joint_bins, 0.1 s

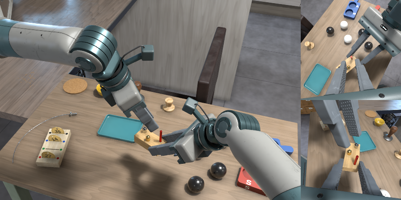R joints 110 73 -112 114 123 -48 -43, 563 -281 921, 24 67 -70, 94 -35 -1, 40. L joints 103 -5 -81 89 84 -79 45, 557 -256 1007, 27 -34 -90, -78 -62 0, 24. Torso joints 577. Camera 30 -429 1572, 71 23 -67, 31 -95 0

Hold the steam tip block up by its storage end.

128 128 128 128 128 128 128 59 127 128 127 127 127 129 128 48 128
